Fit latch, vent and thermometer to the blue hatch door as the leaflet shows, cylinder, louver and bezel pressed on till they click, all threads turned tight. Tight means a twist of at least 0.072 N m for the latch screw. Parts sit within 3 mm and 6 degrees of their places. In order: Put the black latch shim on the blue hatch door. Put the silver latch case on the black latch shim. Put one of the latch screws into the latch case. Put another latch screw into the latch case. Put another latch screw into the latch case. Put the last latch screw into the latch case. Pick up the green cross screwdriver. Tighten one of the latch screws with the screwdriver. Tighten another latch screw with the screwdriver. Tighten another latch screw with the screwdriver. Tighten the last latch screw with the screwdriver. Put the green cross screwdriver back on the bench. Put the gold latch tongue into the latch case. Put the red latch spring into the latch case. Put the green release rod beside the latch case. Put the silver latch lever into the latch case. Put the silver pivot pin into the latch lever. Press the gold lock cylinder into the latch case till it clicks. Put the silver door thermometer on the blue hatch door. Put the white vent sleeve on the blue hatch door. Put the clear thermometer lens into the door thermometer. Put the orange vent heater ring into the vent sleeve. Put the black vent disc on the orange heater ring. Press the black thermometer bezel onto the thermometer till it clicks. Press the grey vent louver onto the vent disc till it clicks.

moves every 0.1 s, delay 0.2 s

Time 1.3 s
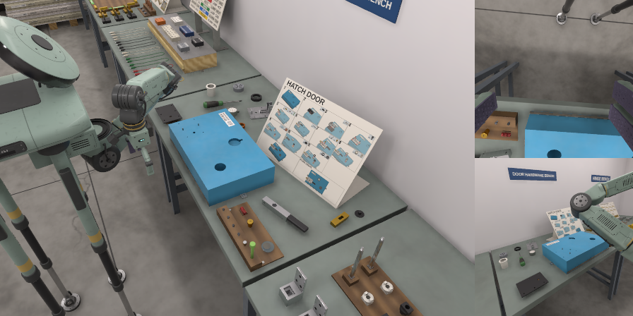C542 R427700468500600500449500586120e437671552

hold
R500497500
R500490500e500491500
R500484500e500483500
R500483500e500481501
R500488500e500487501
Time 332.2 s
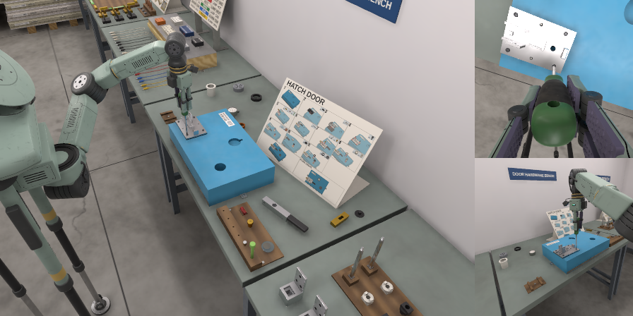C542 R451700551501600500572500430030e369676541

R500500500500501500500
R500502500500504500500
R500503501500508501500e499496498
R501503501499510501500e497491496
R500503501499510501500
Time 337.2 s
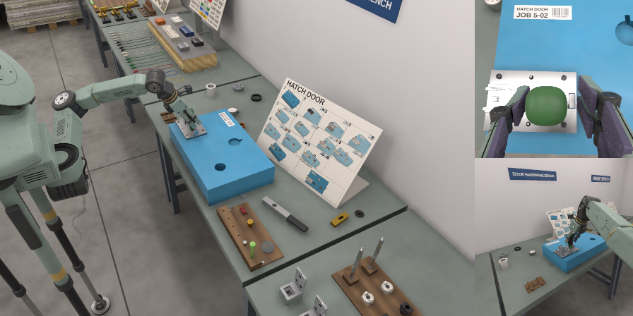C542 R458722558553580527545500411056e339700544

R500500499512500477500
R499501499512500476500
R499500500512500476500
R500500500512501477500
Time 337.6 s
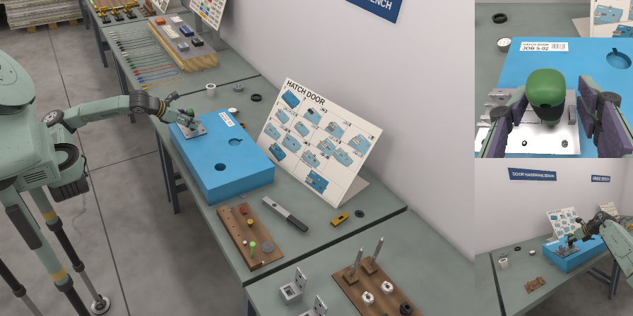C542 R457722558577551539545500411056e325722538

R500500499511501479500
R499500499510500481500
R499500500507500486500
R499501500505500490464
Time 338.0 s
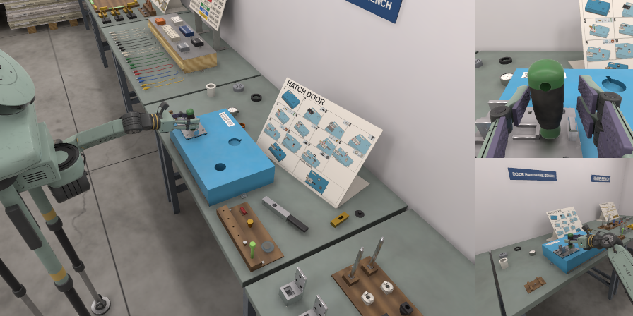C542 R457722558588517544545500411056e321750526

hold
hold
R500500500500500500500
hold
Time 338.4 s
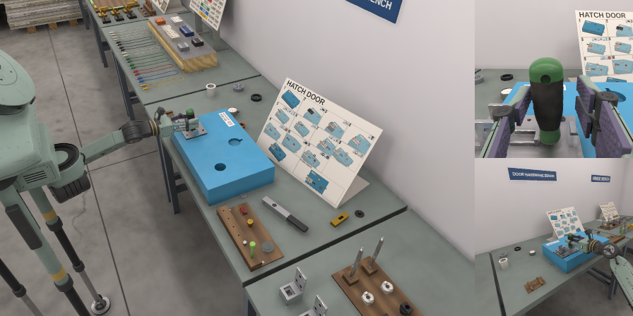C542 R457722557589507545545500411045e322758521

hold
hold
hold
hold
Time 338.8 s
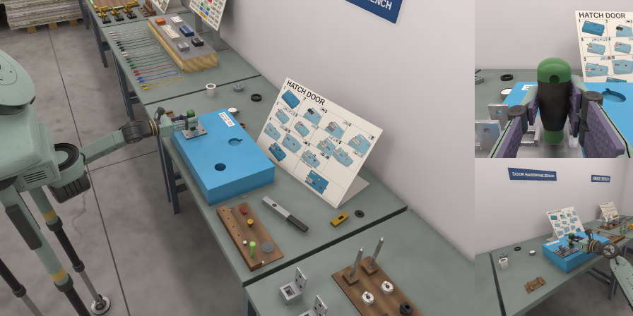C542 R457722557589507545545500411031e322758521

hold
R500499501
R500492500e500493506
R500484500e501487510
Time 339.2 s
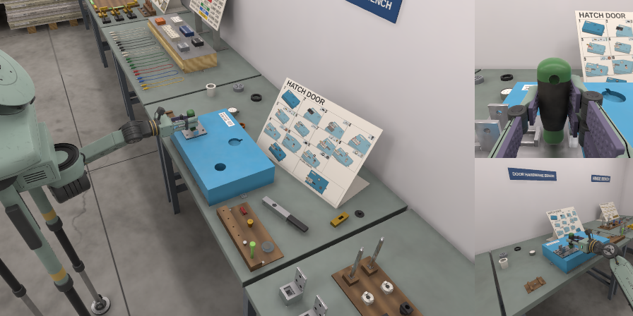C542 R457722558589507545545500411030e322758521

R500477499e502483513
R500472500e503480514
R500472500e503479514
R500472500e503478513
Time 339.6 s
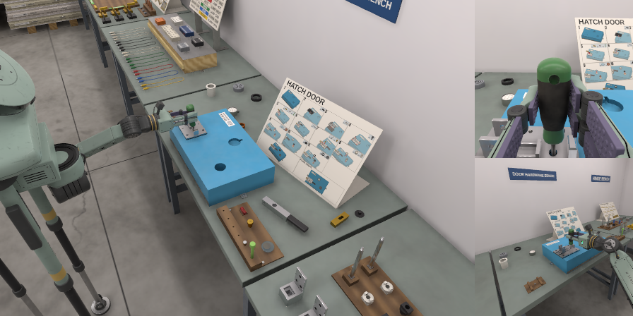C542 R457712558589507545545500411030e322751527

R500472500e503479512
R500473500e503478511
R500473500e502477511
R500474500e501478509
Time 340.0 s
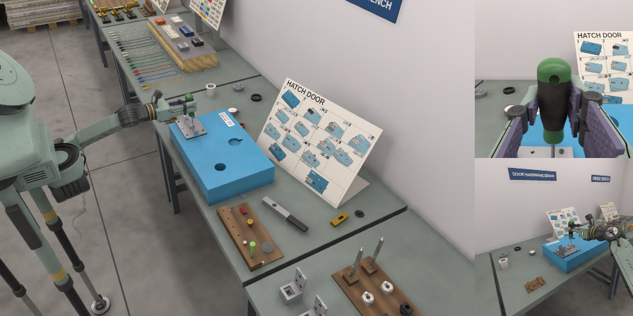C542 R457702558589507545545500411030e323743531

R500480500e501484506
R500485500e501489504
R500492500e502495503
Re501499501
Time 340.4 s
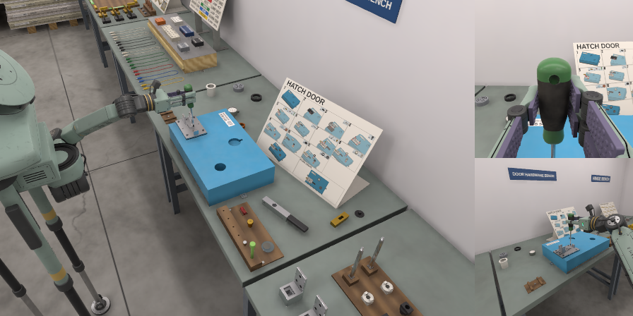C542 R457691558589507545545500411030e324733535

hold
hold
hold
hold
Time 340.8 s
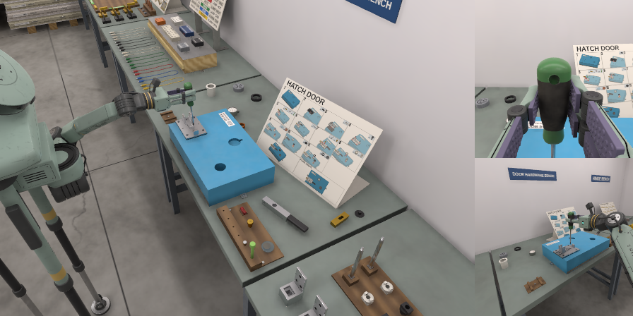C542 R457691557589507545545500411030e325733535

R501501493498500505500
R501501485494500511500
R502501476490500518500
R504502469488500523500e513426511
R505502464486500527500
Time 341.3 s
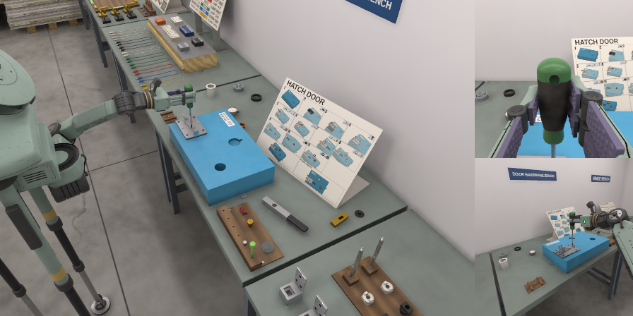C542 R457691553588520544545500411030e325719538

R504502461485500528500
R503502460485500529500
R503502461486500529500
R503501462486500528500
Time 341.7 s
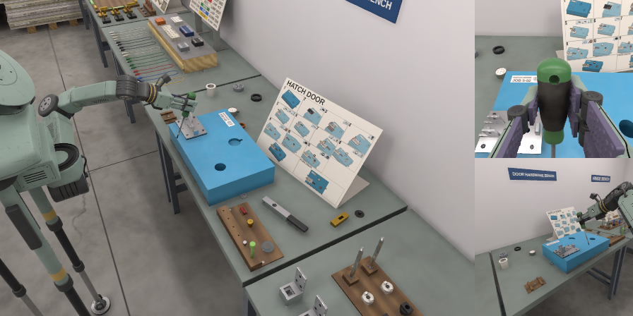C542 R459692537571561536545500411030e338687541

R503501461485500528500e561471500
R503501461485500528500e565480499
R504502463486500528500e559479492
R503501467488500524500
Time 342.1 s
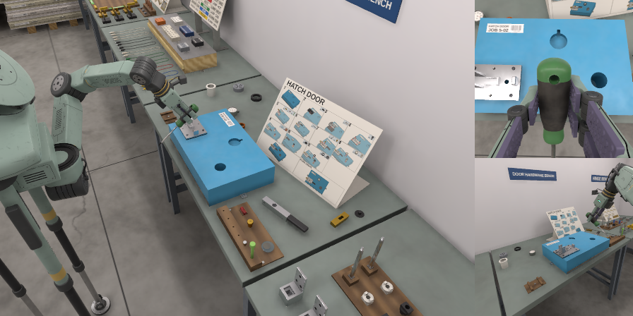C542 R459693520538590519545500411030e362672540

R502500473490500519500
R501500482493500513500
R501500489495500508500
R501500495497500504500
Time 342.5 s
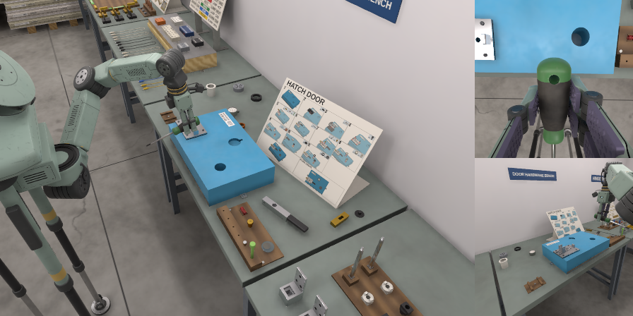C542 R460693506506600503545500411030e380666535

hold
R500500500
hold
hold
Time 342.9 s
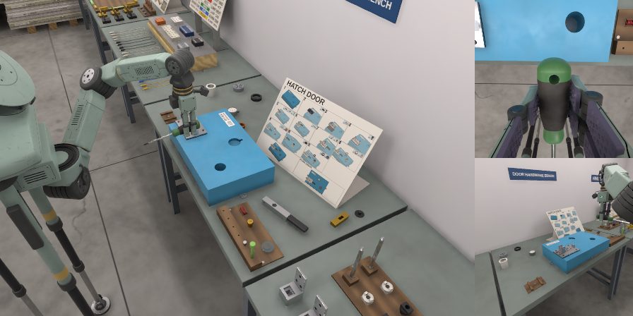C542 R460693505500600500545500411030e382665534

B506499500
B517497500
B530495501
B541494501
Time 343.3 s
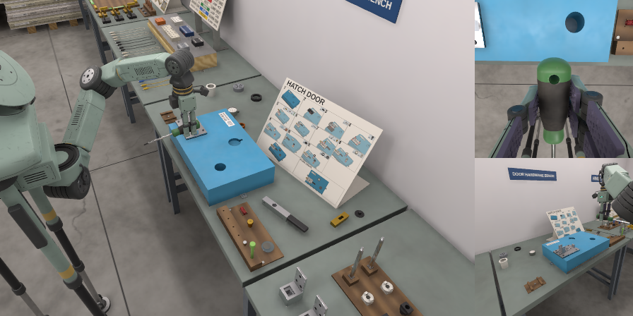C542 R461692505501600500545500411030e384665535

R501501500500500501500 B550493501
B556491501
B561490501
B564490501
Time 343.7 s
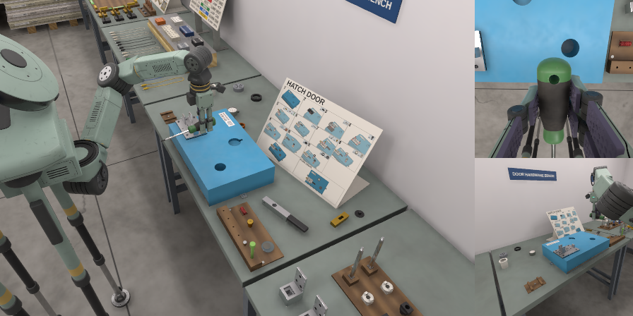C542 R480693511500600500545500411030e404665542

B562491501
B558491502
B553492502
B547493501
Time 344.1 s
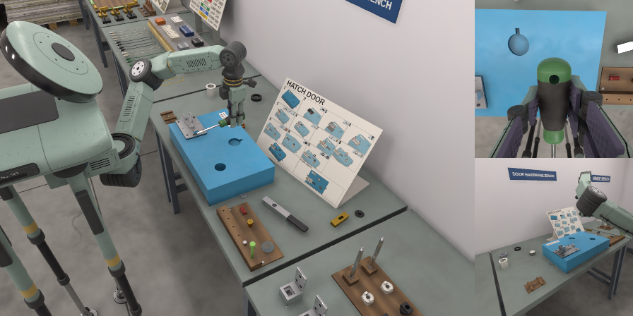C542 R504693519500600500545500411030e425665548

B537494500
B527496500
B514498500
hold
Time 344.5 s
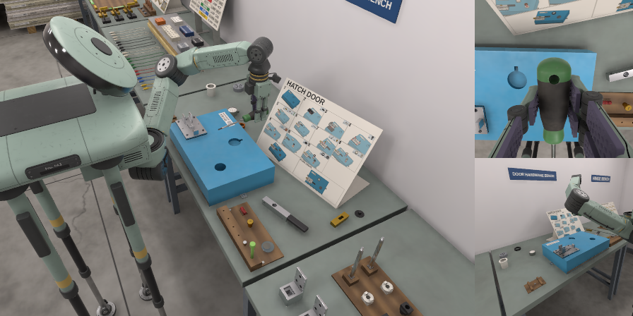C542 R525693526500600500546500411030e447665556

hold
hold
hold
hold
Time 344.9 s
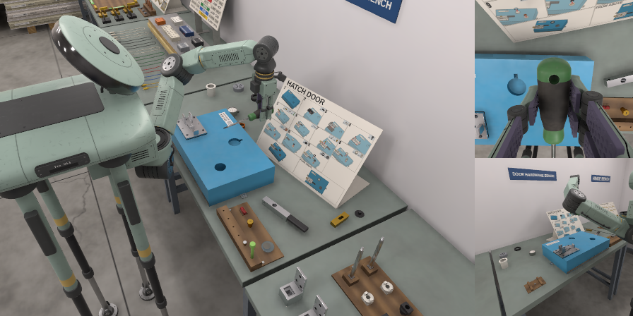C542 R526693527500600500546500411030e448665556

hold
R496503508500494500500
R492508517500487500500
R486513529499479500500
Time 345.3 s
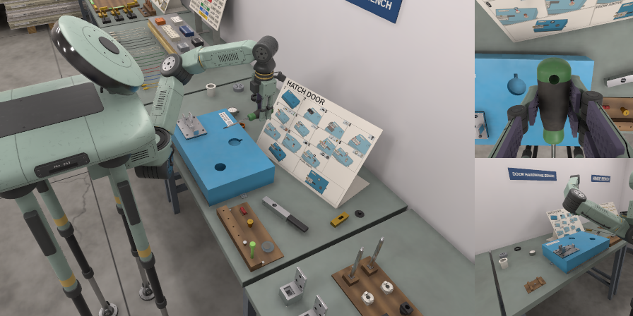C542 R526693527500600500546500411030e447665556

R481516538500472500500
R479519543500468501500
R478520544500467501500
R478520545500466500500
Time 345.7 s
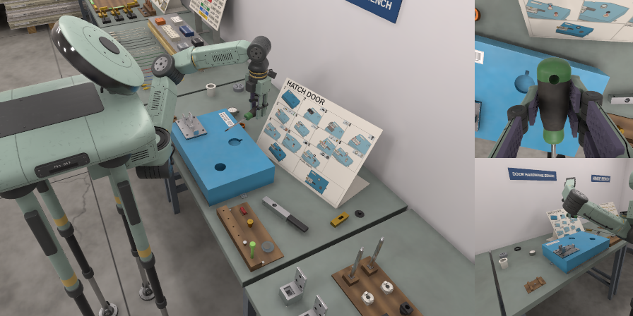C542 R520699541500600500574500433030e434667559

R478520545500466500500
R479519544500467500500e477515505
R478520545500467500500e480522508
R479520544500467500500e481516504
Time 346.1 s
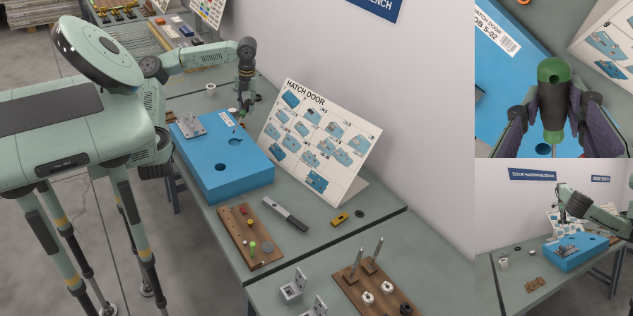C542 R511708561500600499598500479030e422671560

R479520544500467500500
R478520545500467500500
R479519544500467500500
R479520544500466500500
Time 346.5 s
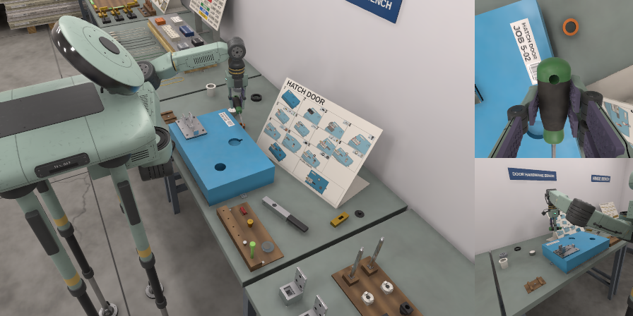C542 R501717581501600499596500529030e414676561

R479519544500468500500
R479519544500468500500
R478520544501467500500
R478520545501466499500
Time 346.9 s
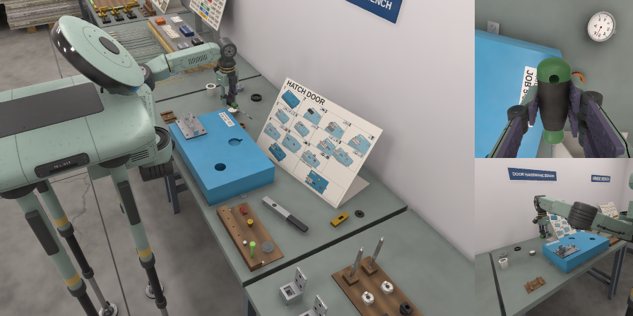C542 R493725598501600498573501568030e412678561

R479520545501466499500
R480520544501467500500
R480520544501467500500
R481521542501467499500
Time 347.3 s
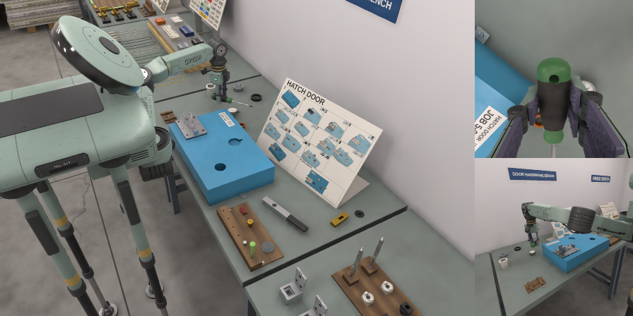C542 R482736620502600499524500597030e413683563

R483524537501470499500
R488527527501480500500
R493528517501490500500
R498522507501497500500
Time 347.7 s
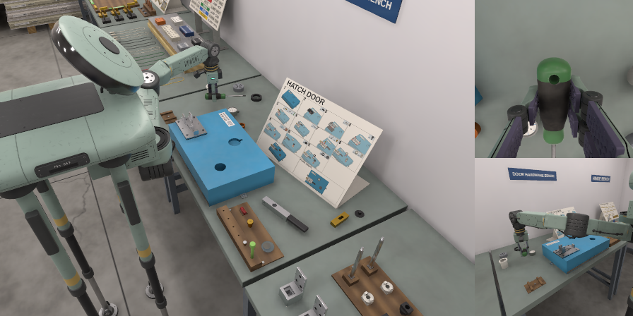C542 R475744636503600500481501598030e416688566

R501514502
R501507500500500500500
hold
hold
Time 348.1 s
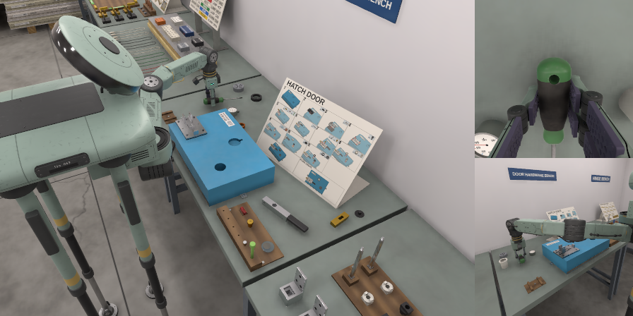C542 R473754641503600501472500596030e418694567

hold
R500501500
R500503500
R500505500
R500505500
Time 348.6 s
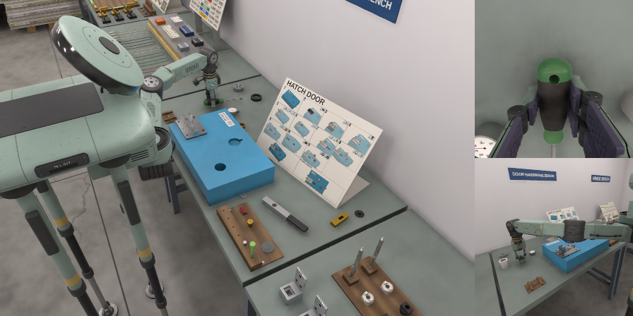C542 R473755641503600501472500596030e418694567

R500504500
R500504500
R500504500
R500505500
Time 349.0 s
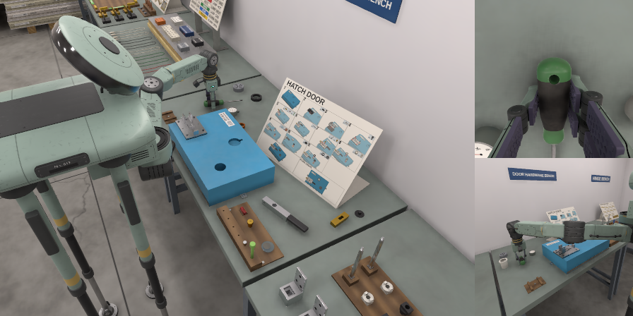C542 R473757641503600501472500596030e418695567

R500500500
hold
hold
hold
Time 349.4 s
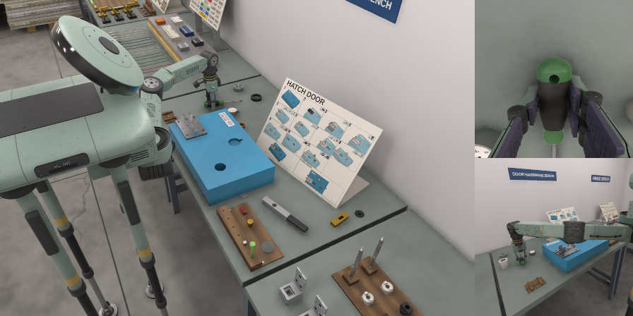C542 R473758641502600501472500596030e418695567

hold
hold
R499500500500500500513
hold
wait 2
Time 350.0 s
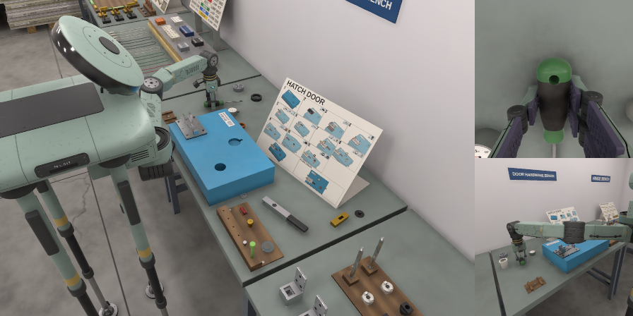C542 R473758641502600501472500596035e418695567

hold
hold
R500499500
R500491500
R500481500
